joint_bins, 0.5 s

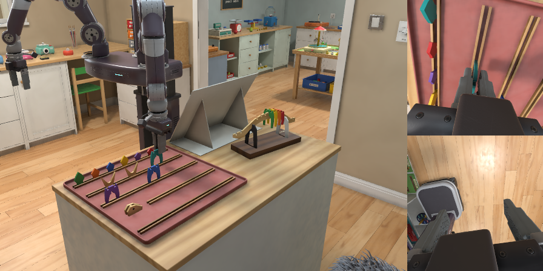R joints 43 23 28 103 0 27 -43, 323 -432 198, 0 0 -100, 0 -100 0, 94. L joints 45 30 49 95 -1 6 129, 272 403 72, -1 -1 -100, 12 99 -1, 14. Torso joints 785. Base. Camera 1178 1270 650, -74 -54 -39, -59 81 0

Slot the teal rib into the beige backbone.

128 128 128 128 128 128 128 255 128 132 129 125 126 127 130 0 128 128 128 128
